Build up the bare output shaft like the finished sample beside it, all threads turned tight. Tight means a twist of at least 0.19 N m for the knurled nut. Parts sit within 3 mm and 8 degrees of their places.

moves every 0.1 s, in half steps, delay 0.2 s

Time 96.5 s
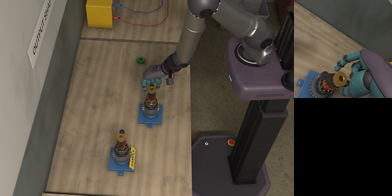C552 R514839525500600500403500523008t497530624i533561625m507544569r490542562l478541556e550702502

Rt511508500i493490497
Rt511507500
Rt512507499i493491496
Rt513508498i493491496
Rt514508498i492491496
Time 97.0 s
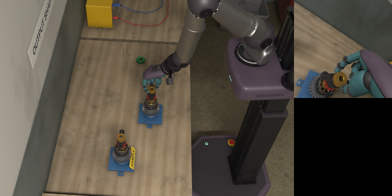C552 R514839525500600500403500523009t501529624i530561626m507544569r490542562l478541556e550702502

Rt514509497i491490496
Rt513511497i491489496
Rt512512497i493488496
hold
Rt504500500i498500500
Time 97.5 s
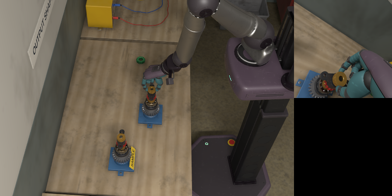C552 R514839526500600500403500523016t513524625i517566626m507544569r490542562l478541556e550702502

Rt502497499i499503500
Rt502496500i500504500
Rt497497500i503503500
Rt489500500i511500500
Rt482505500i516495500
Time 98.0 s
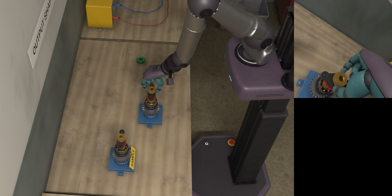C552 R514839525500600500403500523022t516520624i515571626m507544569r490542562l478541556e550702502

Rt483509500i515492500
Rt491509499i507491499
Rt502511499i499490498
Rt509512499i494488497
Rt510512499i493488497
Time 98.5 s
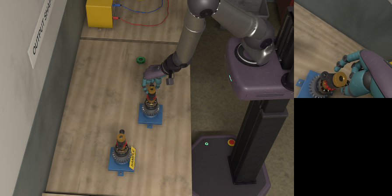C552 R514839525500600500403500523007t498531624i532560625m507544569r490542562l478541556e550702502

Rt511507500i493490497
Rt512507500i493491497
Rt513507499i492491496
Rt514508498i492491496
Rt514509497i491491496
